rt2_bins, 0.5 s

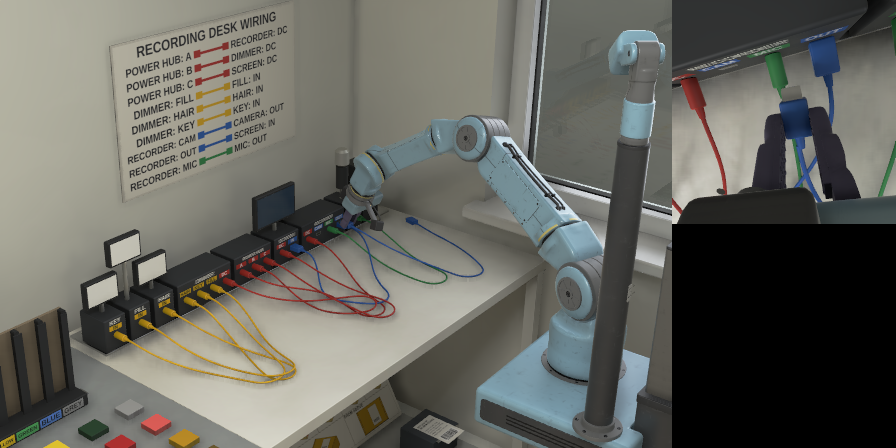R 780 -143 75, 45 -4 -89, -7 -100 0, 18. Base. Camera -686 1741 1155, 57 -71 -41, -78 -62 1

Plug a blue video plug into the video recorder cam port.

0 140 161 110 128 128 138 255 128 128 128
